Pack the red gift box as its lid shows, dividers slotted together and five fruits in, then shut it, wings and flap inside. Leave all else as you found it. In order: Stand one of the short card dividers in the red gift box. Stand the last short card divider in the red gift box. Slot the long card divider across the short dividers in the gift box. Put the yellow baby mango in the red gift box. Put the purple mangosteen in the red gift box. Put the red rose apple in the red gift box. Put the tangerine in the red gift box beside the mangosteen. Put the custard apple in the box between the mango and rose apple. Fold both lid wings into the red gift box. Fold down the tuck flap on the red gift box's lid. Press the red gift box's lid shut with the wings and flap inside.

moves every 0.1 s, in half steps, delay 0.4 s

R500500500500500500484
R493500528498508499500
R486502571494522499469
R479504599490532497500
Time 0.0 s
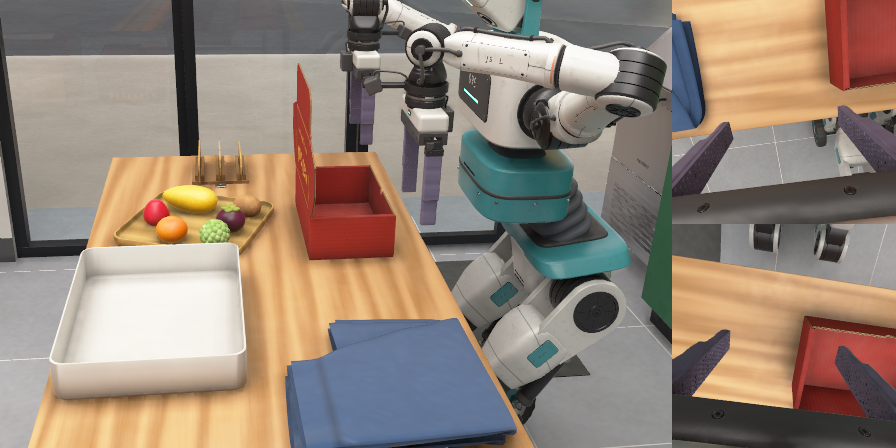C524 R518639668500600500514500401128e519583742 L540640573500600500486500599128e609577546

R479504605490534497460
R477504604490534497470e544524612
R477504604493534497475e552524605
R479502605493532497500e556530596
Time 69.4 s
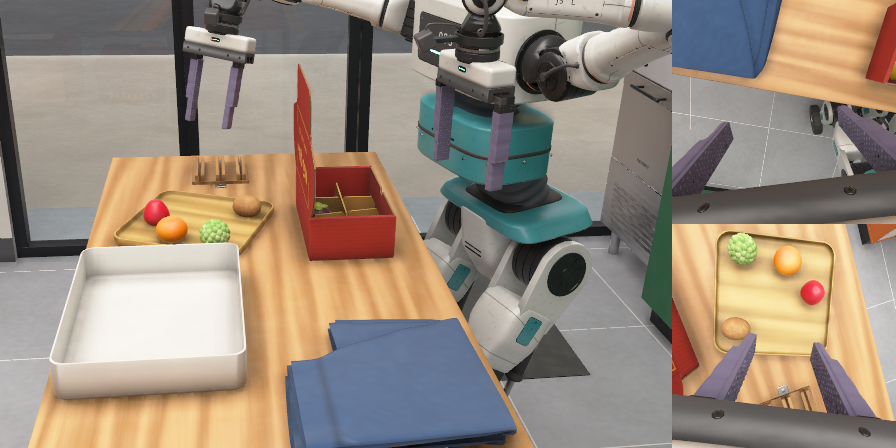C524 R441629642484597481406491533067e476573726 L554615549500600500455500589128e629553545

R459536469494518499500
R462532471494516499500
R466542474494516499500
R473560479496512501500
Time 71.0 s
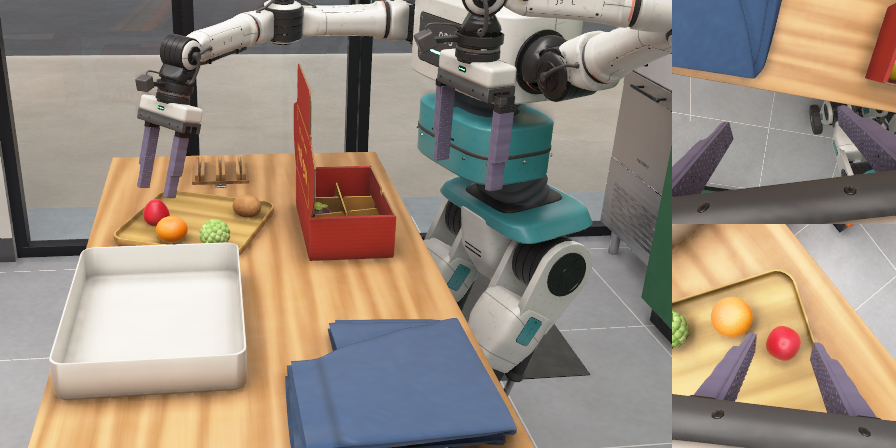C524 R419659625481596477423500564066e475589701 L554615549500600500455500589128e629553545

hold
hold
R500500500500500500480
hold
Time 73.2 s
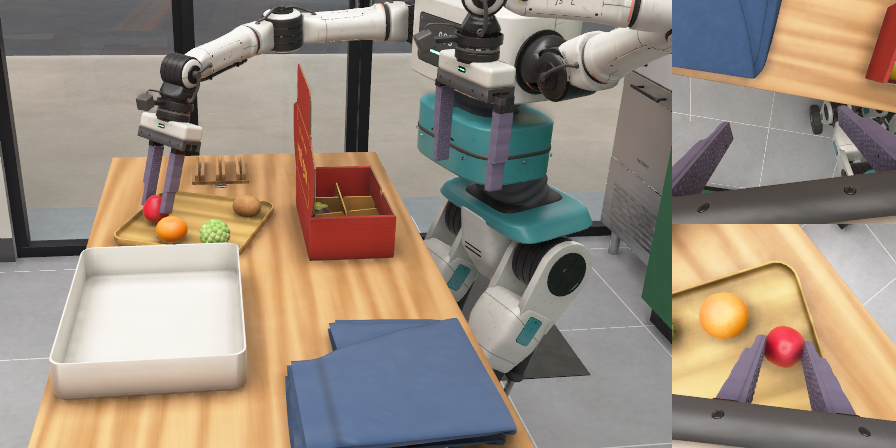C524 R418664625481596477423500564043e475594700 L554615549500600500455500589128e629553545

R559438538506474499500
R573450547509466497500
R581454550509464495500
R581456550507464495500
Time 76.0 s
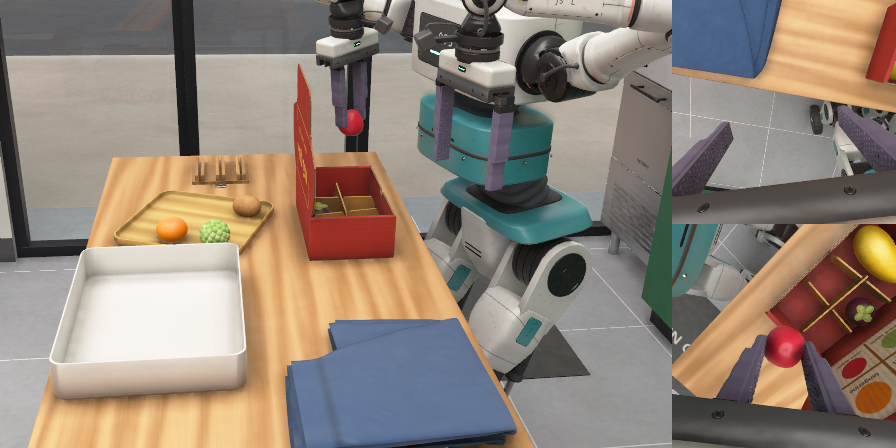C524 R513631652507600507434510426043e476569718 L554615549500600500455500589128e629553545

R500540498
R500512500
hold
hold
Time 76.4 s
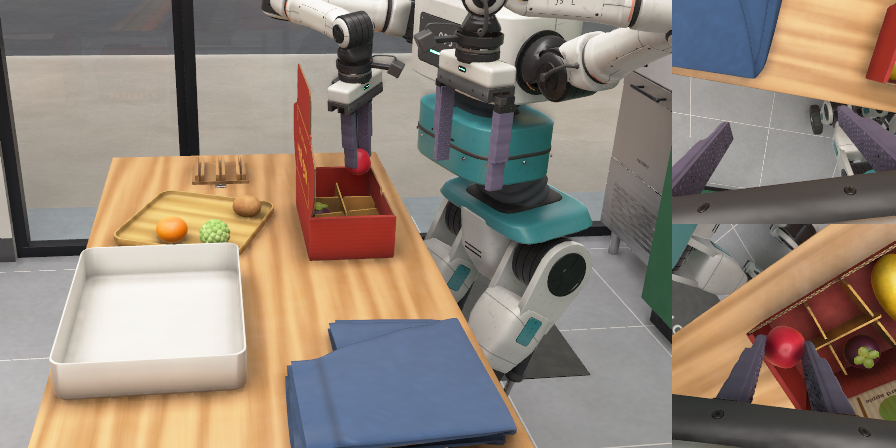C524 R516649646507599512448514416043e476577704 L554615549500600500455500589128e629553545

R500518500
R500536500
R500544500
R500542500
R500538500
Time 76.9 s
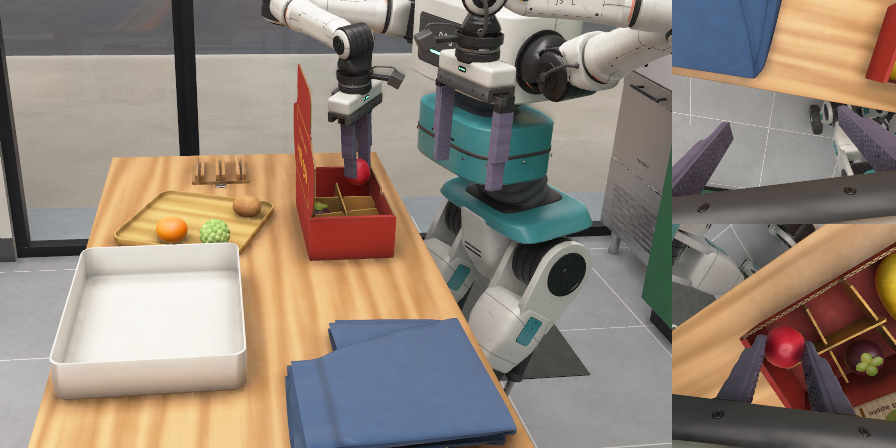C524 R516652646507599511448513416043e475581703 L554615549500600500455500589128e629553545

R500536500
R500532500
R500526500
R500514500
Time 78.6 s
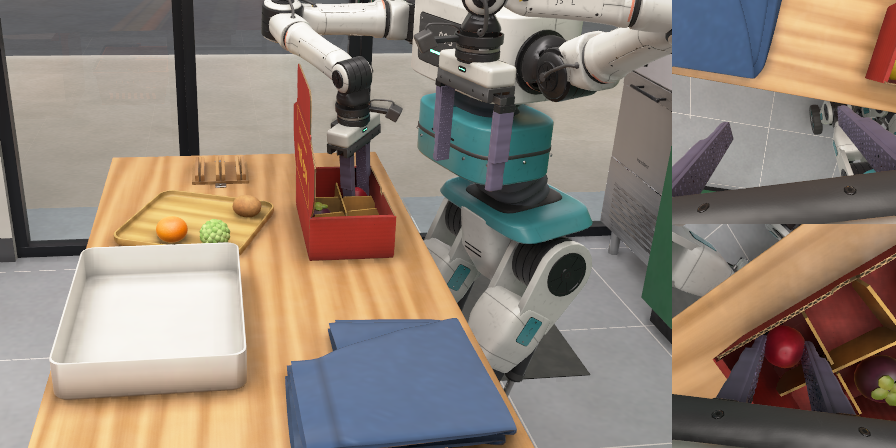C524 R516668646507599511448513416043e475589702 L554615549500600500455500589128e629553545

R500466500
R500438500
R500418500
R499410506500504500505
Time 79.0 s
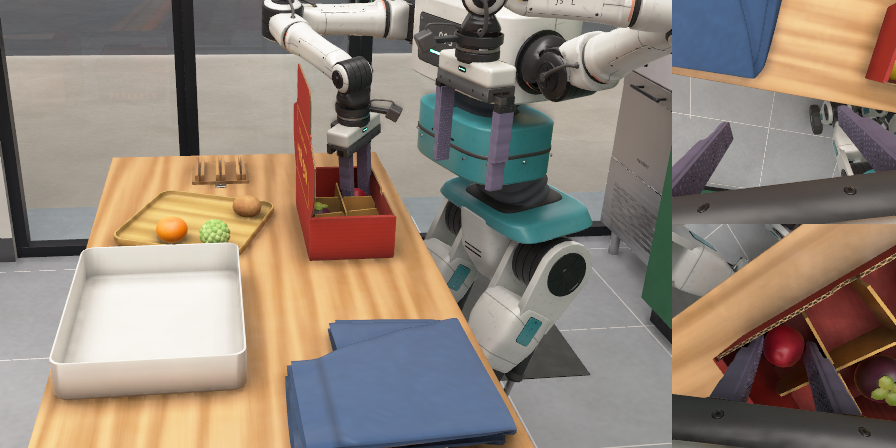C524 R516668646507599511448513416050e475589702 L554615549500600500455500589128e629553545

R493408517498510500500
R487408530494516499512
R481410543492522499500
R475414551492528499518e508462588
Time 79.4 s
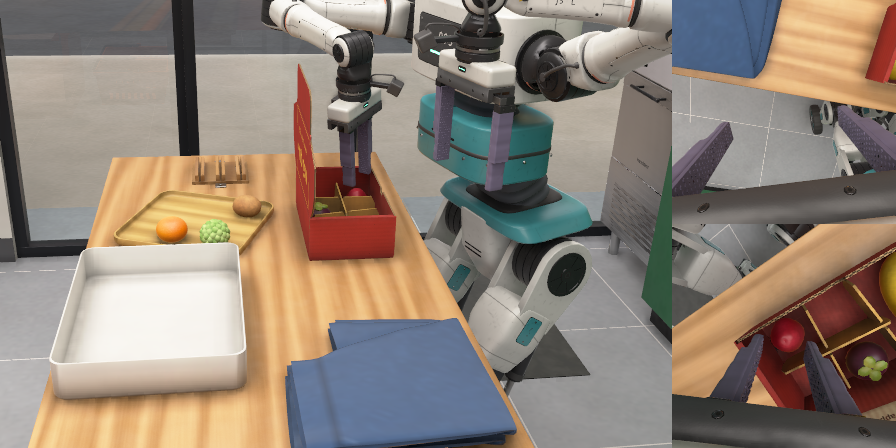C524 R516651646506599511447512416050e475580704 L554615549500600500455500589128e629553545

R469416552492530499500e513466591
R462418548492532501504e518472588
R451430538492530501500e518486576
R439444526492528499500e516496561
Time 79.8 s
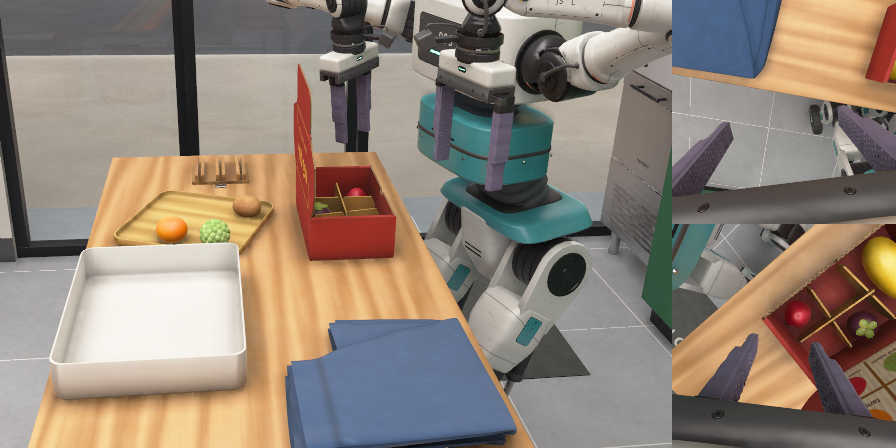C524 R513633653508600505436509424068e475573715 L554615549500600500455500589128e629553545

R426456516494526499500e512500547
R416468506494528501500e509502532
R408484493492528501500e503508517
R406496478492528501500e498510502
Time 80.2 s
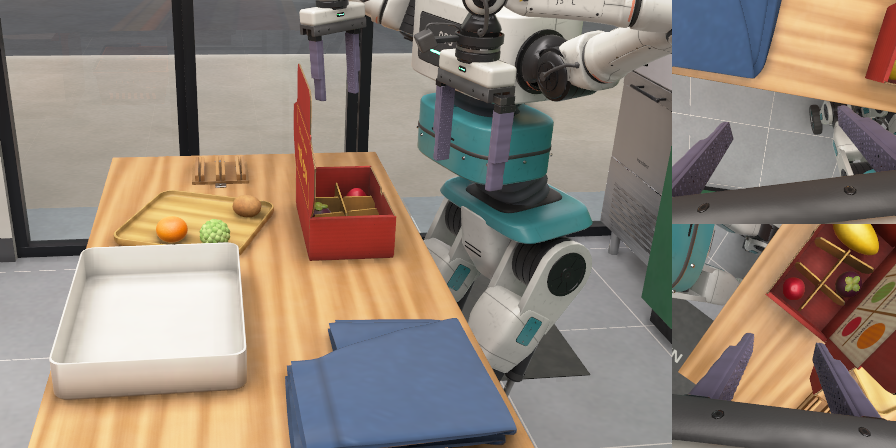C524 R501615663508599494419504442072e480568738 L554615549500600500455500589128e629553545

R413508465492528501500e494508489
R424518455491526503500
R437526451493522503500
R446534446493522503500
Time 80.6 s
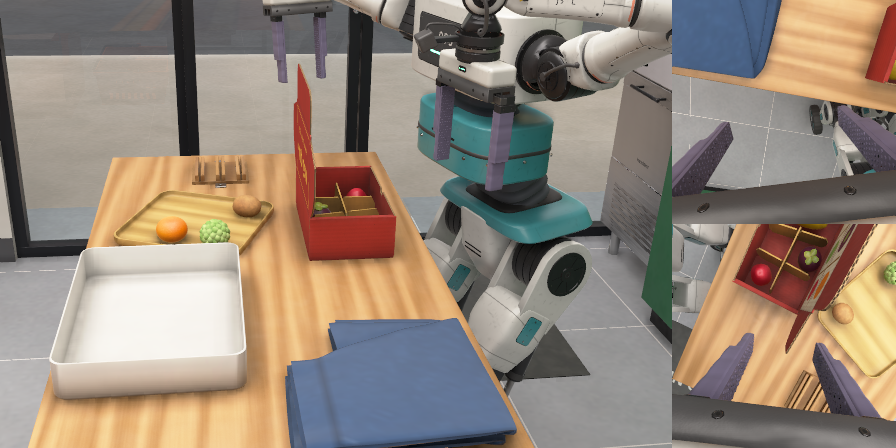C524 R482611662507599487408501460072e481569742 L554615549500600500455500589128e629553545

R443538438491524503500
R442540436489526502500
R451538443492522501500
R460532451494518501500
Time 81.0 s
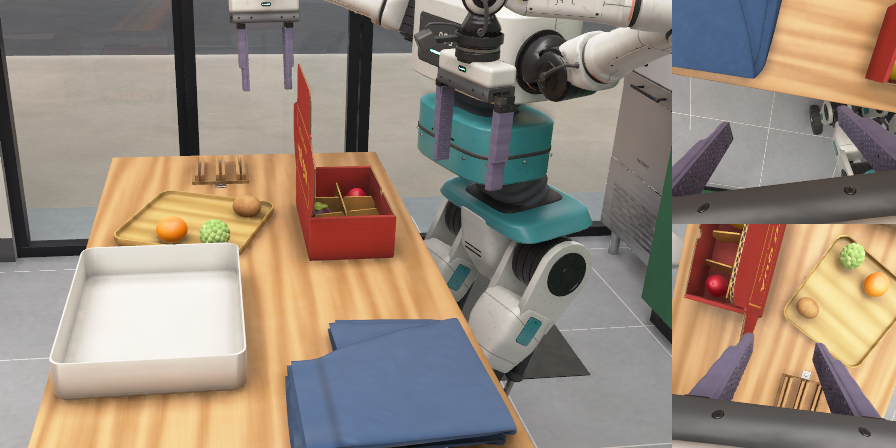C524 R469615654504598481403500475072e479570738 L554615549500600500455500589128e629553545

R463530453494518501500
R463530455493518503500
R463530455493518503500
R463530453492518501500
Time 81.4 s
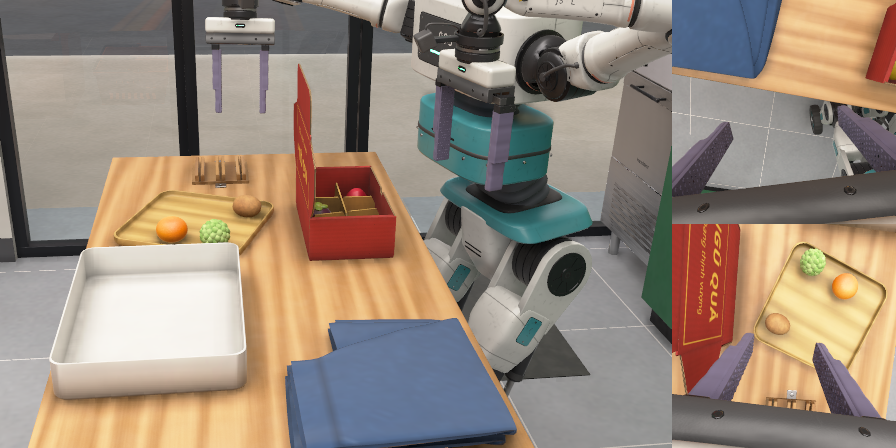C524 R457623641501597476400499492072e476574730 L554615549500600500455500589128e629553545

R465530454492516501500
R460534451494518501500
R449540441492524501500
R443550430490528500500
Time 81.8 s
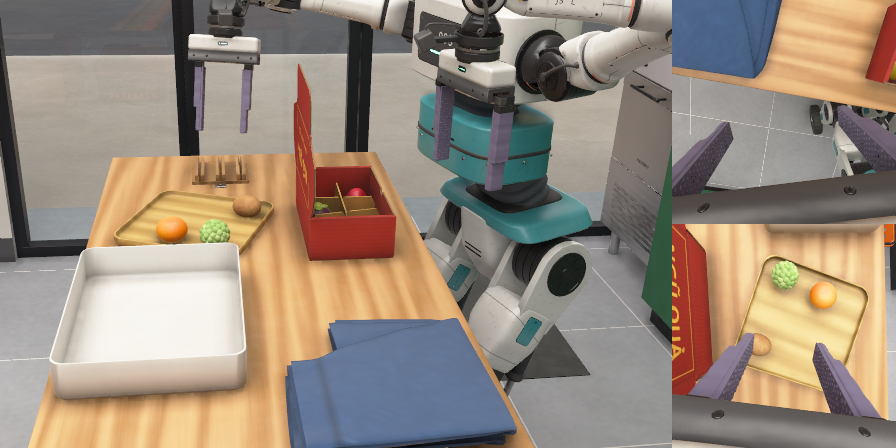C524 R449629631496596471400498506072e475577722 L554615549500600500455500589128e629553545

R439556427489530502500
R446558434491526503500
R464564458493516503500
R483558479496508501500
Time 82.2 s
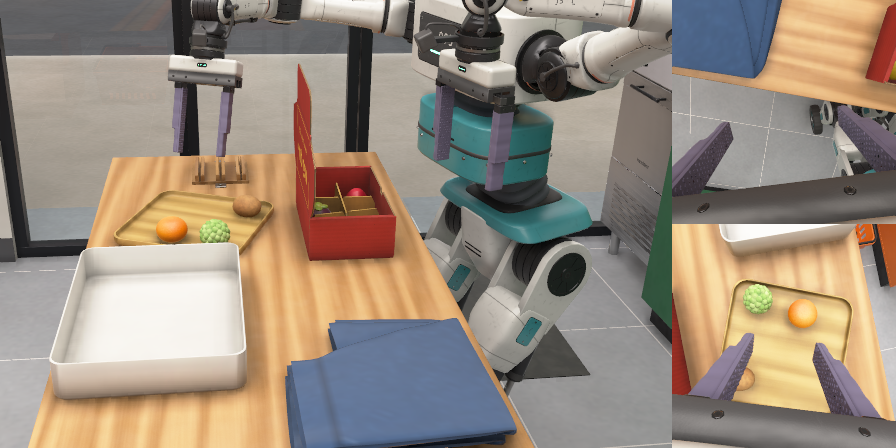C524 R439638619492594467403499522072e474581712 L554615549500600500455500589128e629553545

R493532495
R498508498
hold
hold
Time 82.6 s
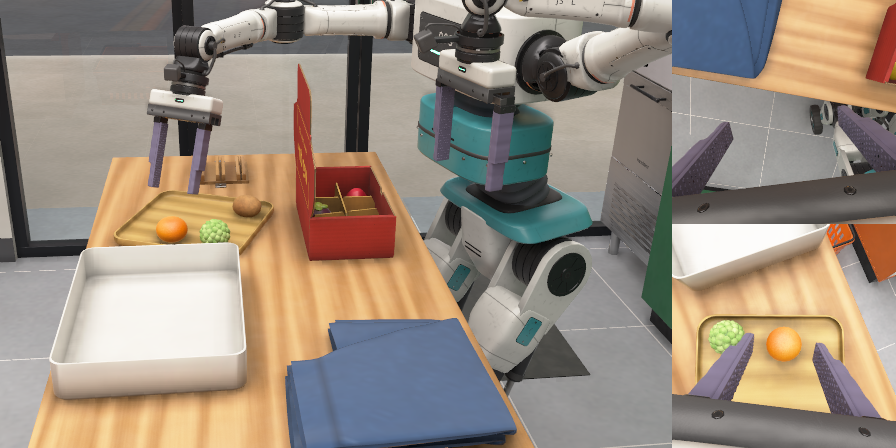C524 R430651608486592464407500537072e476588698 L554615549500600500455500589128e629553545

R500522500
R500544500
R500552500
R500546500
R500538500
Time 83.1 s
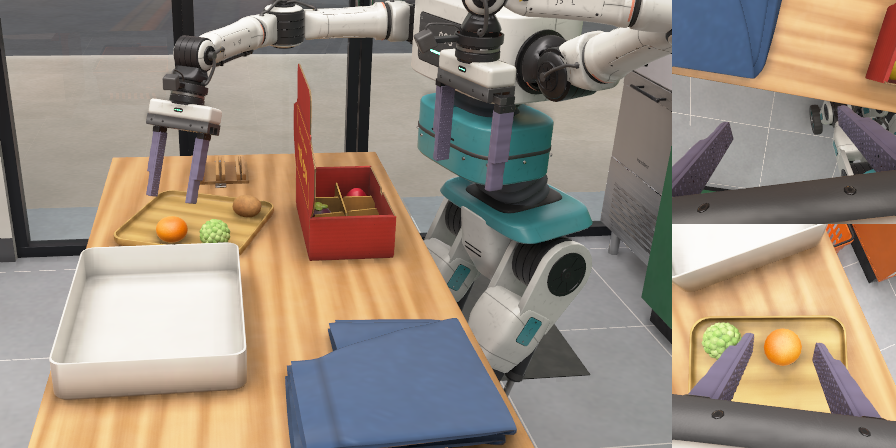C524 R429654607485592464407500538072e476591697 L554615549500600500455500589128e629553545

R500530500
R500516498
hold
R500500500
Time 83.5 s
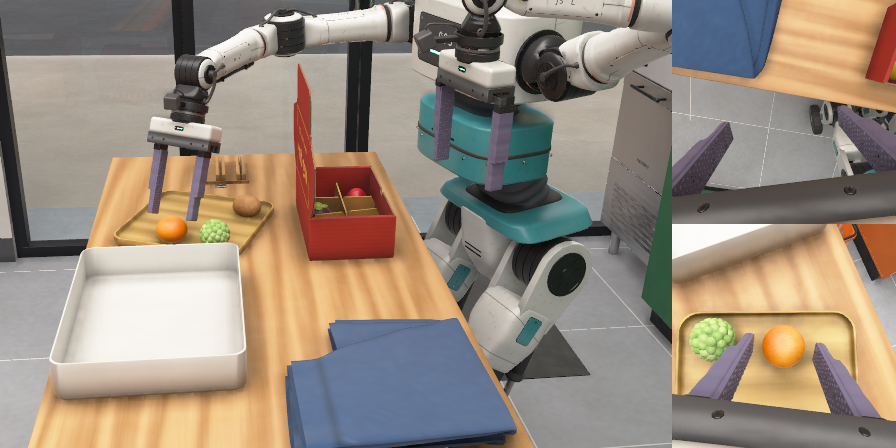C524 R430665607486592464407500538072e476596697 L554615549500600500455500589128e629553545

R500500500500500500478
hold
hold
hold
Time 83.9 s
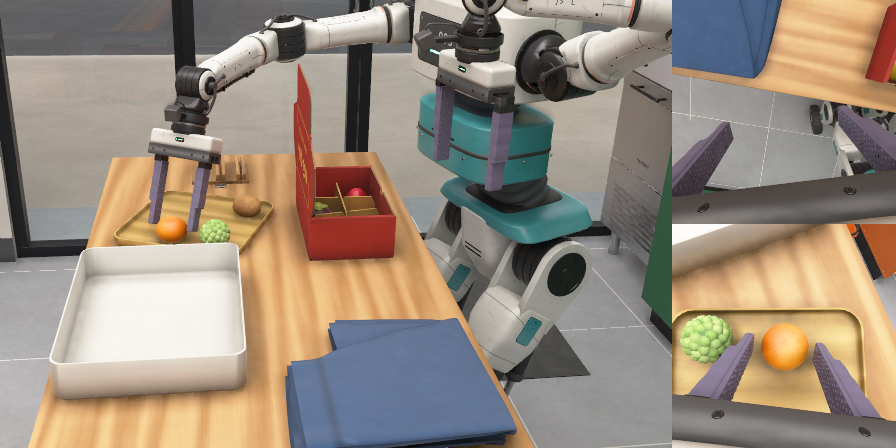C524 R429668607485592464407500538072e477598696 L554615549500600500455500589128e629553545

hold
hold
R500500500500500500494
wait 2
R500466500
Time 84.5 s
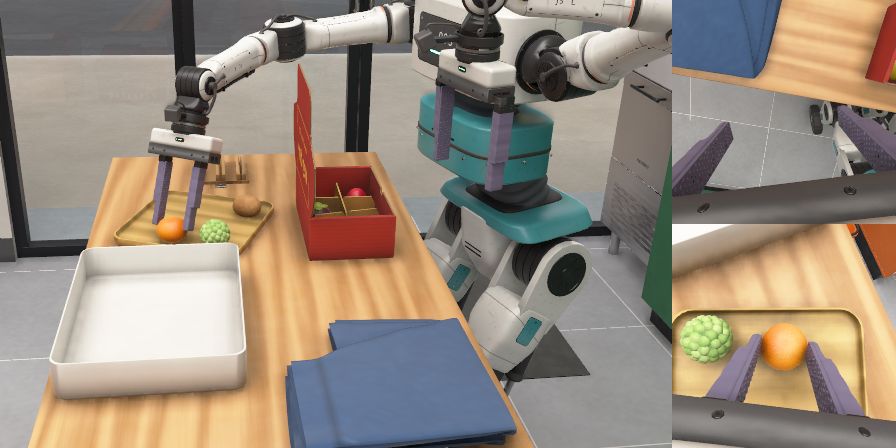C524 R429668607485592464407500538054e477598696 L554615549500600500455500589128e629553545

R500432502e495460505
R502408502e495446507
R505402507502498500500
R519408521506492501500
R534420538508484503500
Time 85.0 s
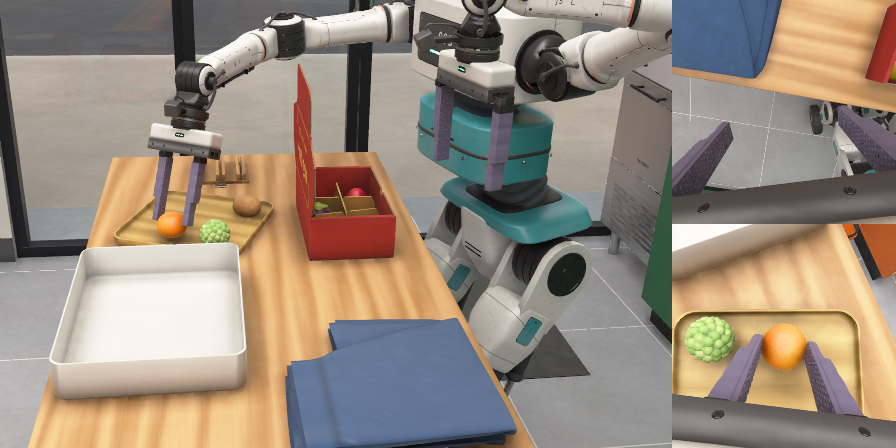C524 R429660607485592464407500538052e476593697 L554615549500600500455500589128e629553545

R549434559510476504500
R561444573513470504500
R566450578515468505500
R566452576515470505500
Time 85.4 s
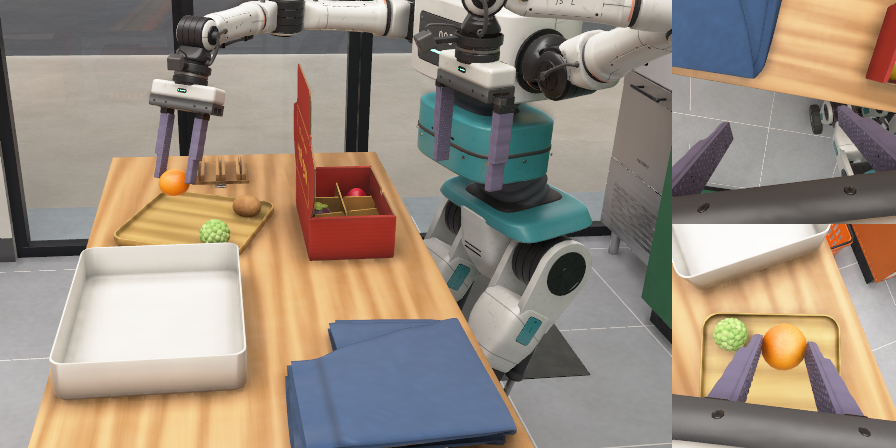C524 R433641612486593466405497532052e475583702 L554615549500600500455500589128e629553545

R558458566513472504500
R549464557512476502500
R544468552512478502500
R544468552512478504500
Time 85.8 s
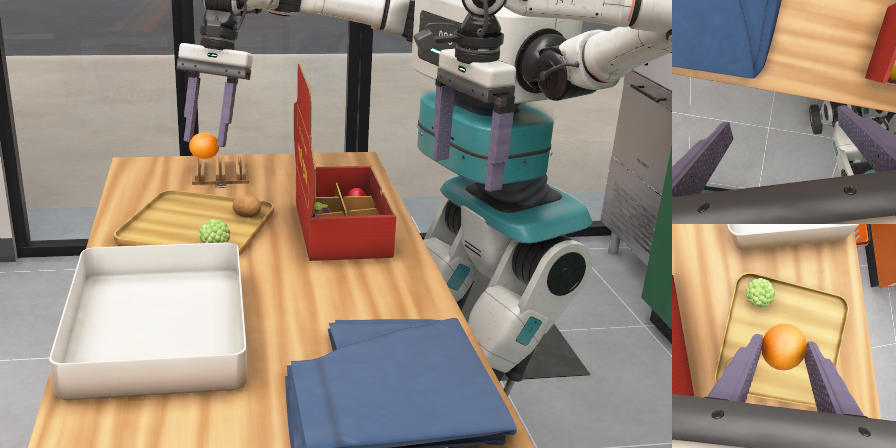C524 R445631626488595472401491513052e474577714 L554615549500600500455500589128e629553545

R544470550510480504500
R543470548510480502500
R541470545510480502500
R543470546510480504500e513478529
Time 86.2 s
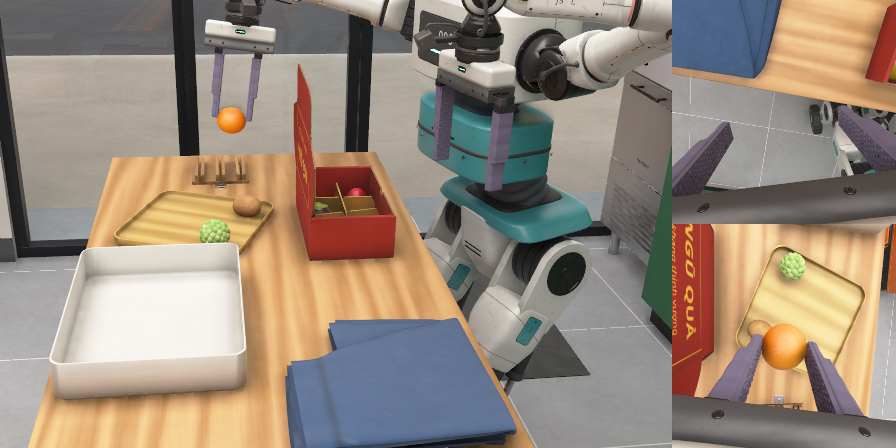C524 R457622640489597479401487492052e476571727 L554615549500600500455500589128e629553545

R552466553512478504500
R559464559513476504500
R557470550512478504500
R553480537510480502500
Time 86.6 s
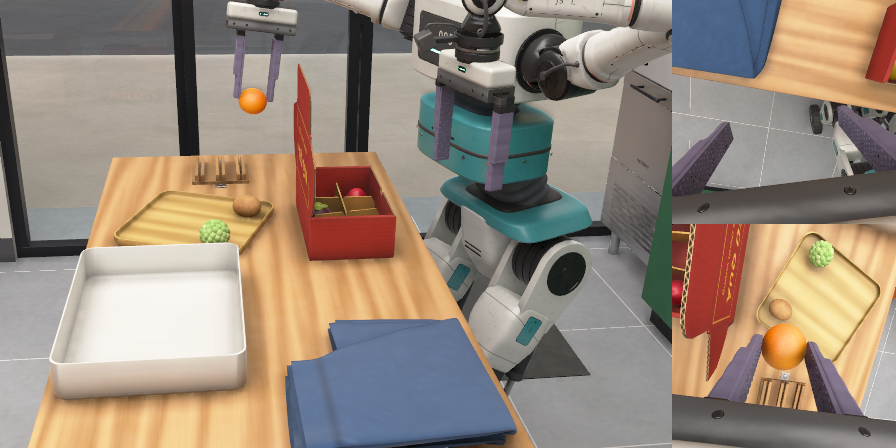C524 R465616648490598483403486478052e478569732 L554615549500600500455500589128e629553545

R564494527512476502500
R580508517513472504500
R585530502515470505500e497482469
R579548487515470505500
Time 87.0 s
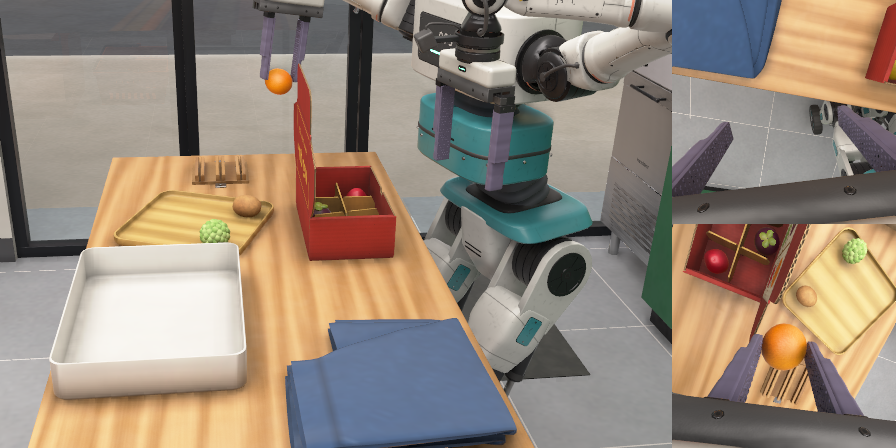C524 R477609660488599489409484461052e481565739 L554615549500600500455500589128e629553545

R560564471513470504500
R539570462513470504500
R517562460512476504500
R502552464508480503500
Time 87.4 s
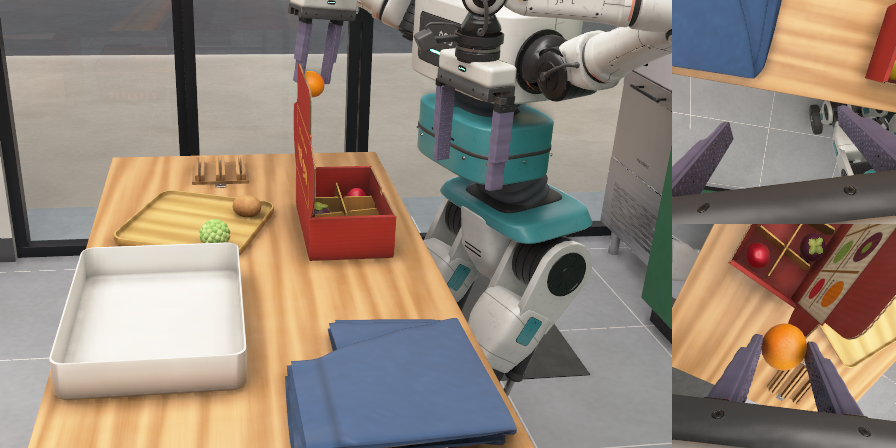C524 R494613662486599497420486441052e481562736 L554615549500600500455500589128e629553545

R497546467506482503500
R496546465506484503500
R489558458508482503500
R483572455510480504500e499526443
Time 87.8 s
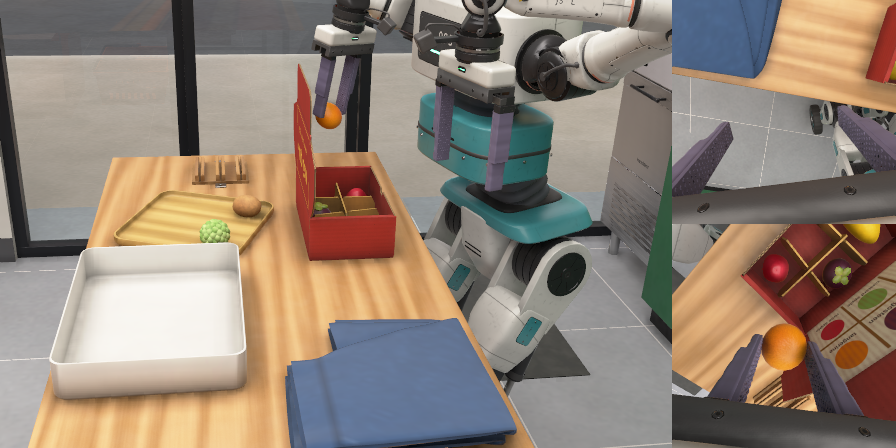C524 R501628653482598504435491424052e478564717 L554615549500600500455500589128e629553545

R481576468506484503500e498530461
R480566485502492502500
R487538496
R496512499
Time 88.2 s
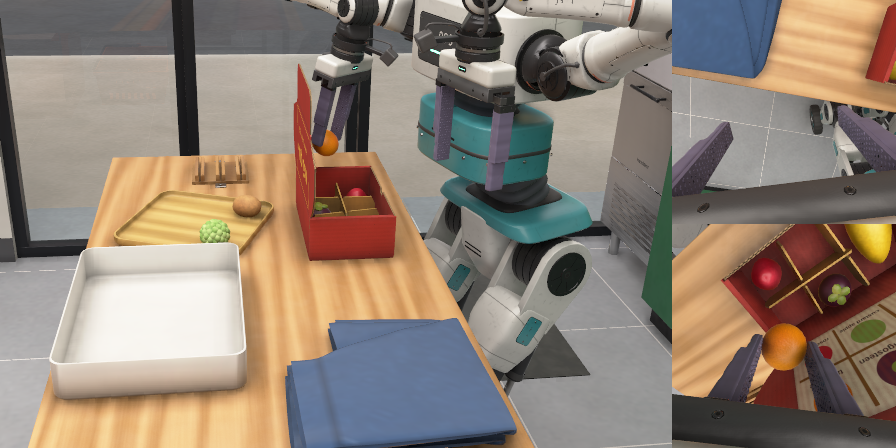C524 R499639646479598507445494417052e477568709 L554615549500600500455500589128e629553545

hold
hold
R500518502
R500536500500502500500
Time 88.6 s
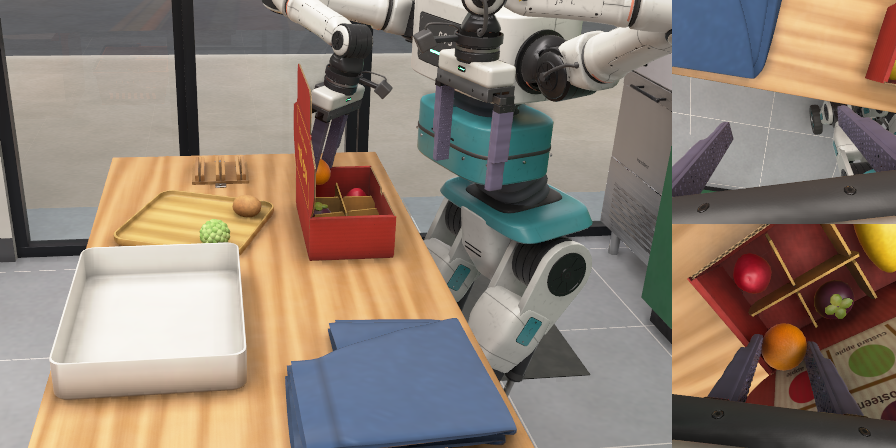C524 R496651643478597507450495414052e476574703 L554615549500600500455500589128e629553545

R502544500
R500540500
R500538500
R500536500
